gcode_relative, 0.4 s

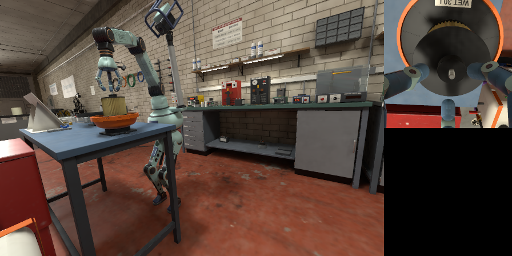R 498 272 1094, 2 0 -100, 44 90 1, 51, tips 0 -33 147, 29 17 146, -29 17 147. Base. Camera 892 1106 1008, -77 -61 -18, -61 79 -7

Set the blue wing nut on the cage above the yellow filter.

G91 G1 X11.9 Y-62.8 Z18.9 A3.8 B-4.8 C-13.1 S30.1
M100 (thumb) 0.0 11.0 -3.0
M100 (index) -11.1 -6.1 -4.0
M100 (middle) 11.2 -7.3 -4.0
